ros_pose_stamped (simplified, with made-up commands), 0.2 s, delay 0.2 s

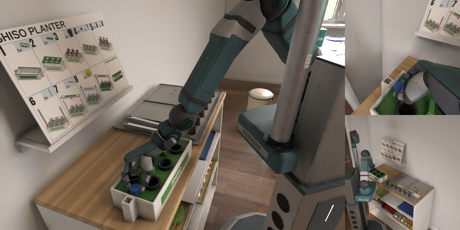R -28 593 943, -44 24 -87, 47 88 0, 12, tips 16 27 124, 15 64 125, 7 45 63. Base. Camera -497 587 1438, 84 -20 -51, -25 -97 -4
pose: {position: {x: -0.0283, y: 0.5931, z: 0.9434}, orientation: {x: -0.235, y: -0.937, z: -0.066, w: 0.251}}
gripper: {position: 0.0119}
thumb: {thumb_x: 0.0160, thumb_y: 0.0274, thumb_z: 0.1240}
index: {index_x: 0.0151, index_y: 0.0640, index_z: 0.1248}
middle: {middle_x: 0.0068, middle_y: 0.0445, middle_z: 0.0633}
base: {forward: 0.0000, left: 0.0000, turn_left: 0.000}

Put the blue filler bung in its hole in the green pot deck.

pose: {position: {x: -0.0286, y: 0.5926, z: 0.9374}, orientation: {x: -0.236, y: -0.937, z: -0.064, w: 0.249}}
gripper: {position: 0.0000}
thumb: {thumb_x: 0.0160, thumb_y: 0.0484, thumb_z: 0.1180}
index: {index_x: 0.0180, index_y: 0.0448, index_z: 0.1180}
middle: {middle_x: 0.0068, middle_y: 0.0455, middle_z: 0.0622}
base: {forward: -0.0001, left: 0.0000, turn_left: 0.000}
